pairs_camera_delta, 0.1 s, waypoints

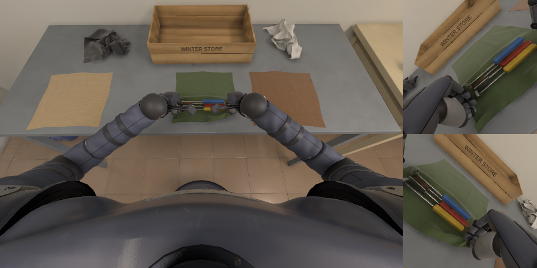R 120 -93 659, 0 41 91, -9 -91 40, 0, tips 15 52 119, 21 56 125, 3 57 125, -13 50 122, -27 52 110. L -104 -92 658, 0 40 92, -12 91 -39, 0, tips 15 -44 123, 21 -56 126, 4 -53 125, -13 -54 122, -28 -56 109. Base. Head 0 66. Camera 597, 0 -41 -91

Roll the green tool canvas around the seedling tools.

R: position x=+0 y=+1 z=+1 rotation rx=+0.3 ry=+0.0 rz=+0.0 thumb thumb_x=+6 thumb_y=+24 thumb_z=-16 index index_x=-1 index_y=-22 index_z=-11 middle middle_x=+2 middle_y=-12 middle_z=-6 ring ring_x=+0 ring_y=+0 ring_z=+0 little little_x=-1 little_y=+1 little_z=+0 | L: position x=-1 y=+6 z=+0 rotation rx=+0.0 ry=-0.1 rz=-0.3 grip=+23 thumb thumb_x=+0 thumb_y=+16 thumb_z=+2 index index_x=+0 index_y=-10 index_z=+0 middle middle_x=+0 middle_y=-12 middle_z=+0 ring ring_x=+0 ring_y=-12 ring_z=+0 little little_x=+0 little_y=-12 little_z=+0 | base forward=+0 left=+0 turn_left=+0.0 | head pan=-0.7 tilt=-0.3
